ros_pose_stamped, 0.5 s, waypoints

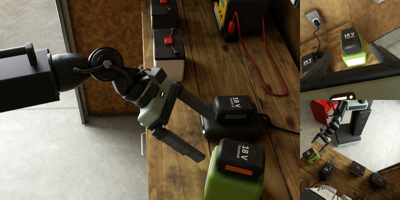R 577 669 185, 75 36 -56, 44 -90 0, 110. Camera 819 244 784, -48 51 -72, 73 68 0
pose: {position: {x: 0.5767, y: 0.6694, z: 0.1850}, orientation: {x: -0.860, y: -0.198, z: -0.459, w: 0.105}}
gripper: {position: 0.1100}

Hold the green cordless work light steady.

pose: {position: {x: 0.5760, y: 0.6688, z: 0.1364}, orientation: {x: -0.857, y: -0.197, z: -0.465, w: 0.106}}
